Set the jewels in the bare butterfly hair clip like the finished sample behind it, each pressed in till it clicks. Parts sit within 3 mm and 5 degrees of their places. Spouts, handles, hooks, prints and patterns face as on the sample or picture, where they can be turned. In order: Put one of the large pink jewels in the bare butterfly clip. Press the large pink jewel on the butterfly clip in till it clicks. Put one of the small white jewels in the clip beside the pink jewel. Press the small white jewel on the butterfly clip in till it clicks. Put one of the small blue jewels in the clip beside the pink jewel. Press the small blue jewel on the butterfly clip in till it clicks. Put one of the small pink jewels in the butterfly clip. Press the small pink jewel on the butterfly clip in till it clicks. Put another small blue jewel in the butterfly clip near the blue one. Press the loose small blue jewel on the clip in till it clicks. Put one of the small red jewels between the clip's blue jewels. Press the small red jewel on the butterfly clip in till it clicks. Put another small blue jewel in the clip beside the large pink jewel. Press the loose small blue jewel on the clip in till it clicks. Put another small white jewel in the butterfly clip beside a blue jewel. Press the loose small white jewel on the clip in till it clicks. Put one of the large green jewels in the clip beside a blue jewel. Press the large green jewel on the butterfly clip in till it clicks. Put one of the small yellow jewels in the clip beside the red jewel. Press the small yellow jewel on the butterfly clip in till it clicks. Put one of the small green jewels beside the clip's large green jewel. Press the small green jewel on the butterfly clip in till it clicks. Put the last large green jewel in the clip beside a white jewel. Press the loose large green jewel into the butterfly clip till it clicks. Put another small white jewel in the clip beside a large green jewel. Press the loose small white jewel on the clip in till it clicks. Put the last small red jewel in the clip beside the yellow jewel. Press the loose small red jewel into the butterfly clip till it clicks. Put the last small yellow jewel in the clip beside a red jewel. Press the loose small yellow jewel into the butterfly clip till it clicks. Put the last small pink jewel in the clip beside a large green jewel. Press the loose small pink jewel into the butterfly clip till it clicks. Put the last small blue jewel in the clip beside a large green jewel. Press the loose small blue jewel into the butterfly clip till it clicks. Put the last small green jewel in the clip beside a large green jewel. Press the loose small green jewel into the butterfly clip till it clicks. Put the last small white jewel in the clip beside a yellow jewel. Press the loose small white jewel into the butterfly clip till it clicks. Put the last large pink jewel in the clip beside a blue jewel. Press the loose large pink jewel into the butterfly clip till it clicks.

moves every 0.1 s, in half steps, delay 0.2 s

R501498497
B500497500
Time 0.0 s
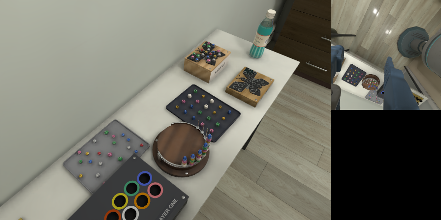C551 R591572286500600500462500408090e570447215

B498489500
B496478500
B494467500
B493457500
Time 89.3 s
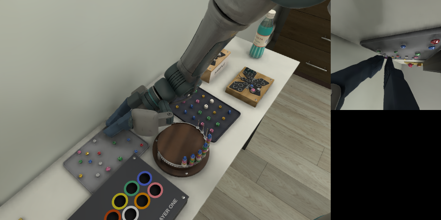C551 R462630337419550470527485405007e545516320

R592464551500504500500
R597478555
R599490554500504500500
R599496554
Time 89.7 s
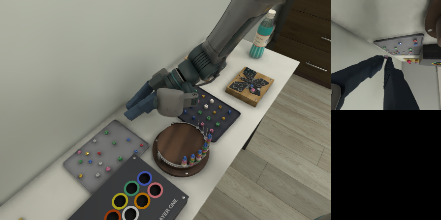C551 R476622346418550472525486404007e556508323

R599498554500502500500
R600498556499504498500
R599498554
R599498554502504499500
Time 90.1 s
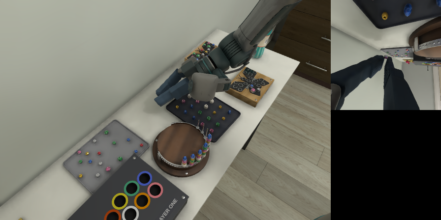C551 R499621359417550474522486404007e569507330

R597498555
R599498554500504500500
R598498557
R600498556500504500500
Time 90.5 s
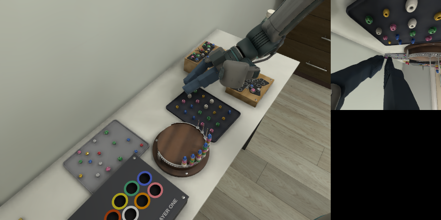C551 R519621371417550476520486403007e583508336

R599498554
R598498553502504499500
R597496555502504499500
R597498555499504498500
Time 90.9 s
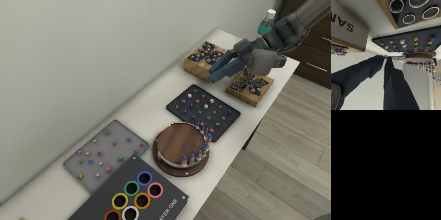C551 R540622383416550478518486403007e597513340

R597500555499504498500
R595502552
R582506544502504499500
R565510536
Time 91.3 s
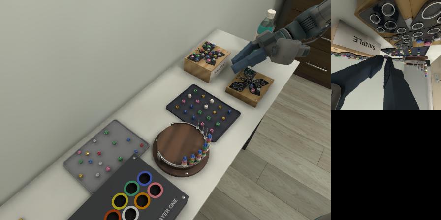C551 R560622395416551480515485402007e609519343

R544508523
R527504515
R512500504
hold
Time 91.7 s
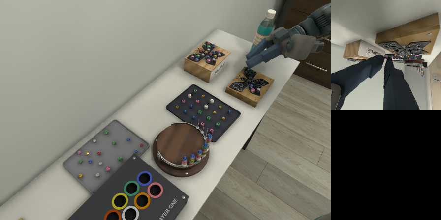C551 R572624402416551481514485402007e617526344

R502496499501502502500
hold
hold
R499506498
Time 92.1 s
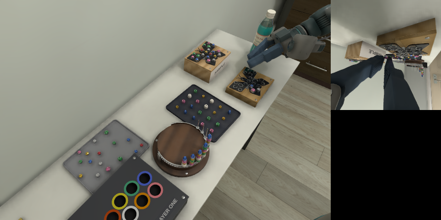C551 R573624402416550482513486402007e618527344

R499516498
R499518498499500498500
R501514497
R501508497
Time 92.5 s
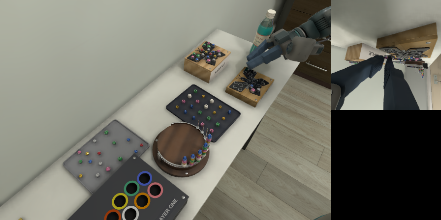C551 R573626403416550482513486402007e619529345

R501504497
hold
R501498497
hold
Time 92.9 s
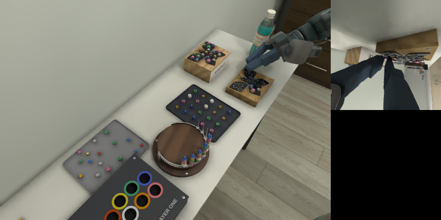C551 R573629403416551481513485402007e618531345

hold
R501498497500500500504
hold
hold
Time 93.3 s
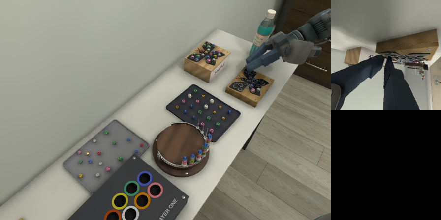C551 R573629403416551481513485402006e618531345

hold
hold
hold
R502488496510500501500
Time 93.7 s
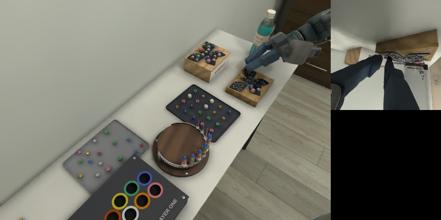C551 R573629403416551481513485402011e618531345

R503480498518500502500
R509478506522500504500
R513486513519500504500
R511496509513500501500
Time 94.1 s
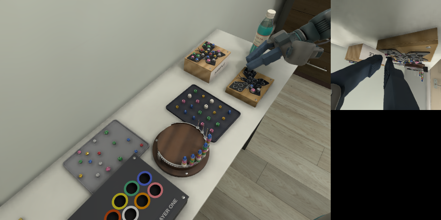C551 R573627403415551486513493401010e619527345

R504500502
R499506498
R499508498
R499512498
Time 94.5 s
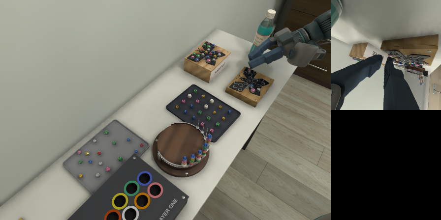C551 R575626405415552489513501401011e620526344

R498516497
R498516497
hold
hold
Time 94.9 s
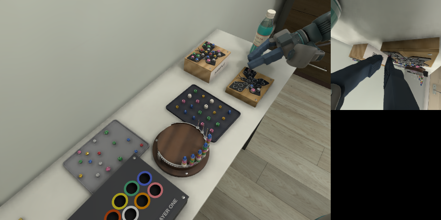C551 R575627405415551490513501401011e620528344

R501502497
R501488497
R501476497
R499466496
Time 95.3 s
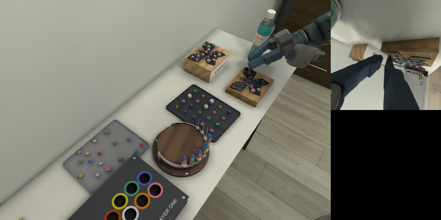C551 R575627405415551489513501401011e620528344

R489470488500496500500
R473476477500494500500
R448486462497492499500
R431492447497488499500
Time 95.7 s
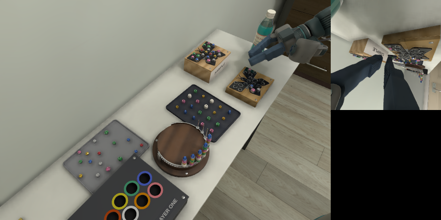C551 R573622403415551488514501401011e619523343

R417496437497484499500
R413496435497484499500
R411496435496484501500
R412496434496484501500
